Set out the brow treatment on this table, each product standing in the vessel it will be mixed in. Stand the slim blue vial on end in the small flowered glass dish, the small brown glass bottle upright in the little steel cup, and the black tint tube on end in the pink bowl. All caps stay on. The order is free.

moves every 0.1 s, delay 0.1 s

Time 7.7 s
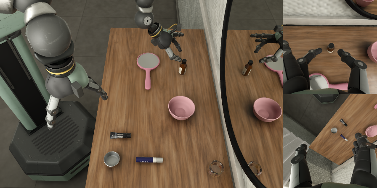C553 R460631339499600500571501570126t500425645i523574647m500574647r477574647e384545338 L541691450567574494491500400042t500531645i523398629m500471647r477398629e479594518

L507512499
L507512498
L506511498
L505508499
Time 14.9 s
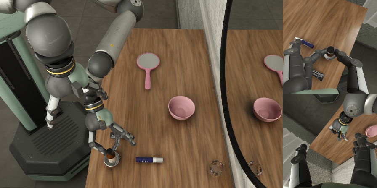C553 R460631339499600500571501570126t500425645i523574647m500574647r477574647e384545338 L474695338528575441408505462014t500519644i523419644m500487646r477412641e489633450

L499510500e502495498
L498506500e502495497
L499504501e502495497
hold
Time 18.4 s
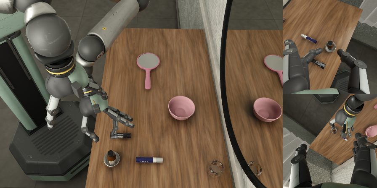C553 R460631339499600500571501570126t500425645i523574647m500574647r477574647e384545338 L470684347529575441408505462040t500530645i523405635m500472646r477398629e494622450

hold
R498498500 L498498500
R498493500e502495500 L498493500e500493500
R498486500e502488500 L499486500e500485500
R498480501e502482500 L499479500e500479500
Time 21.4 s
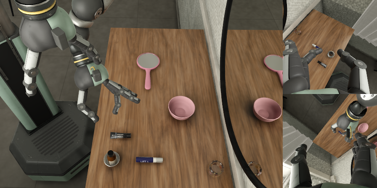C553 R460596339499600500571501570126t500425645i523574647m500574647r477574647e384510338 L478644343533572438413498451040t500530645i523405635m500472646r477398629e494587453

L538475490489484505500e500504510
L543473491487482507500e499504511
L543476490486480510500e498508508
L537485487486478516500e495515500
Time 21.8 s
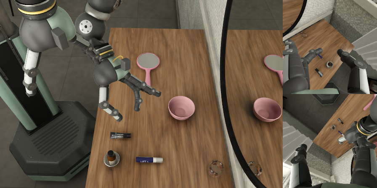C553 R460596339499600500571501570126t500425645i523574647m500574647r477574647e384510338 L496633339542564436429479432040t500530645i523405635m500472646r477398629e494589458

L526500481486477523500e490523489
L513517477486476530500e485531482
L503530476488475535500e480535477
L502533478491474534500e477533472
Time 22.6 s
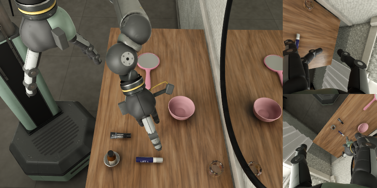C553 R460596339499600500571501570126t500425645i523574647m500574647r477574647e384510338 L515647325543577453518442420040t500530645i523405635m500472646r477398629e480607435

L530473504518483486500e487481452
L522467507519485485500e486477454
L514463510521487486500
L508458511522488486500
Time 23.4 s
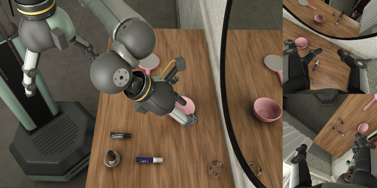C553 R459596339499600500571500570126t500425645i523574647m500574647r477574647e384510338 L530621334570570514535483408040t500530645i523405635m500472646r477398629e469591405

L510501522507501522500
L503507517503504524500
L494508512501506523500
L487507507499508522500
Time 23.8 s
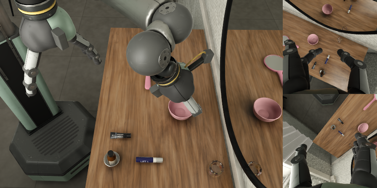C553 R460596339499600500571501570126t500425645i523574647m500574647r477574647e384510338 L533622342546587519534503406040t500530645i523405635m500472646r477398629e471578401

L482506503498509521500
L478504501497509519500
L476502499496509518500
L476501497495510516500e504492503
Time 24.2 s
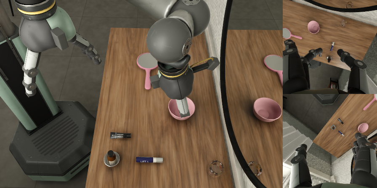C553 R460596339499600500571500570126t500425645i523574647m500574647r477574647e383510338 L524626342516598510517507402040t500530645i523405635m500472646r477398629e474567402

L478499496495509513500e503495502
L479499496496508511500e502496501
L481497497497507509500
L483497498497506508500
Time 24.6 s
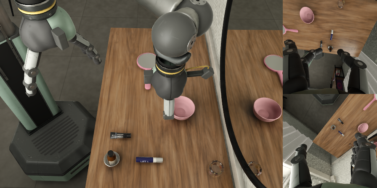C553 R460596339499600500571501570126t500425645i523574647m500574647r477574647e383510338 L516626339500600503504503400040t500530645i523405635m500472646r477398629e475564403

L487497498497504506500
L491498499
L495498501500501501500
hold
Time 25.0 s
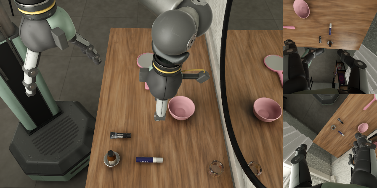C553 R460596339499600500571501570126t500425645i523574647m500574647r477574647e383510338 L513625338495600500499500400040t500530645i523405635m500472646r477398629e475562403

hold
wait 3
L497499503
hold
L497498503
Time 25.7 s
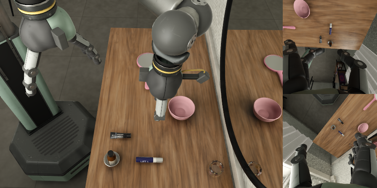C553 R460596339499600500571501570126t500425645i523574647m500574647r477574647e383510338 L513625338495600500499500400040t500530645i523405635m500472646r477398629e475562404

L497498502
hold
Li500493494m500501500
L497504502t500499500m500502500
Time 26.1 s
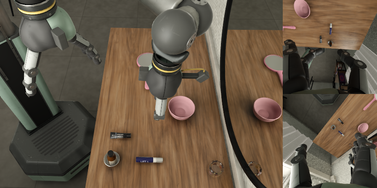C553 R460596339499600500571501570126t500425645i523574647m500574647r477574647e383510338 L513625338495600500499500400040t500530645i523404635m500472646r477398629e475562404

L497510502t500496499i500495495m500508498r500503502
L497521501t500498500i500495496m500501500r500499500
L498531501499500500500t500497500m500504499r500500501
L498536502t500500501m500497501r500498499
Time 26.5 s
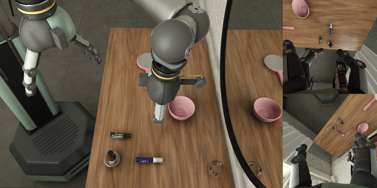C553 R460596339499600500571500570126t500425645i523574647m500574647r477574647e383510338 L513634338494600500499500400034t500527644i523400632m500476646r477398629e475570403

L498536502i500496497
L497529502
L497519501
L497508501
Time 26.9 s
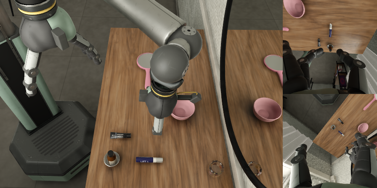C553 R460596339499600500571501570126t500425645i523574647m500574647r477574647e383510338 L513647338494600500499500400036t500528645i523397629m500474646r477397629e473580404

hold
L497499502
hold
L498499502500499500500
R498501501 L498500502e499505500
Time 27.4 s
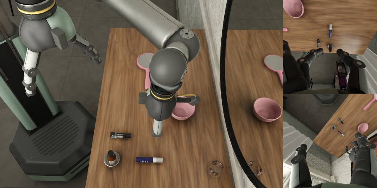C553 R460596339499600500571500570126t500425645i523574647m500574647r477574647e383510338 L513648338495600500499500400036t500528645i523397629m500474646r477397629e473581404

R498506501e503508501 L498504502e499510500
R498511500e503514501 L497510502e499514500
R498516500e503519501 L497515501e500517500
R498520500e503523500 L497520501e500521500
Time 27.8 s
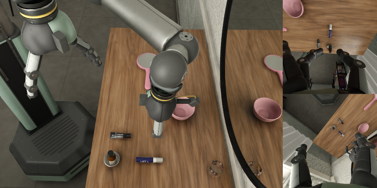C553 R460600339499600500571501570126t500425645i523574647m500574647r477574647e384515338 L513652338494600500500500400036t500528645i523397629m500474646r477397629e472587404

R499524500e503525499 L498523501e499523500
R498525501e503525499 L498524502e499524501
R498522501e503524500 L498521502e500522500
R498519501e502523501 L497519502e500521500
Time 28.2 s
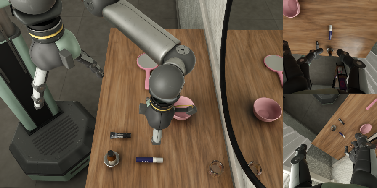C553 R460610339499600500571500570126t500425645i523574647m500574647r477574647e384524337 L513662338494600500500500400036t500528645i523397629m500474646r477397629e472597404

R498519501e502522501 L497518502e500520500
R498519501e503522501 L497518502e500520500
R498519500e503522501 L498518501e500520500
R499519500e503522501 L498518501e500520500
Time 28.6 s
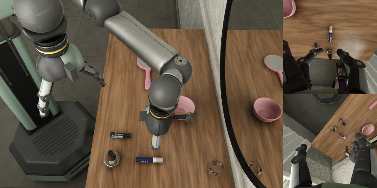C553 R460619339499600500571500570126t500425645i523574647m500574647r477574647e384533337 L513671338494600500500500400036t500528645i523397629m500474646r477397629e472606404

R499518500e503521501 L498518501e500519500
R498518501e502521501 L498517502e500519500
R498519501e502522501 L497518502e500520500
R498519500e502522501 L497518502e500520500
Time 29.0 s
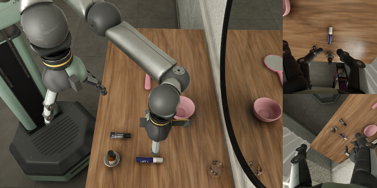C553 R460628339499600500571500570126t500425645i523574647m500574647r477574647e384542337 L513679338494600500500500400036t500528645i523397629m500474646r477397629e472614404

R498519500e502522501 L498518501e500519500
R498519500e502523501 L498518502e500520500
R499521501e503524501 L498520502e500522500
R499519501e503522501 L498519501e500521500
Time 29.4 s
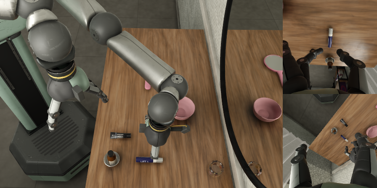C553 R460636339499600500571500570126t500425645i523574647m500574647r477574647e384551337 L513688338494600500500500400036t500528645i523397629m500474646r477397629e472623404

R498519501e502521501 L498518501e500520500
R498519500e502522501 L497518502e500520500
R498520500e502523501 L497519502e500521500
R499518500e502522502 L498518501e500520500
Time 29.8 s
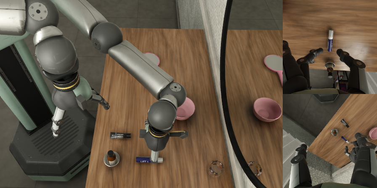C553 R460645339499600500571500570126t500425645i523574647m500574647r477574647e384559337 L513697338494600500500500400036t500528645i523397629m500474646r477397629e472632404

R499515501e502520503 L498514501e501517499
R498509501e502515503 L498508501e501511499
R498503500
L498499502
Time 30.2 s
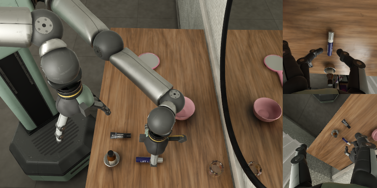C553 R460651339499600500571501570126t500425645i523574647m500574647r477574647e383565338 L513703338494600500500500400036t500528645i523397629m500474646r477397629e473637404

hold
hold
hold
L498502501
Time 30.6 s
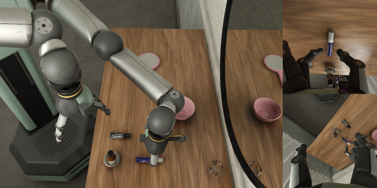C553 R460651339499600500571501570126t500425645i523574647m500574647r477574647e384565338 L513703338494600500500500400036t500528645i523397629m500474646r477397629e473637404

L499506502
L500512502
L501517502
L502520502500499499500
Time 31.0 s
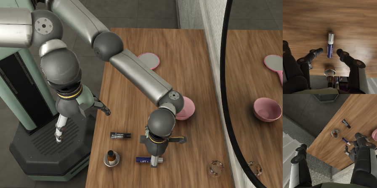C553 R460651339499600500571501570126t500425645i523574647m500574647r477574647e384565338 L513707338494600500500500400036t500528645i523397629m500474646r477397629e472640405

L502519502
L500516502
L499511501
L498507501
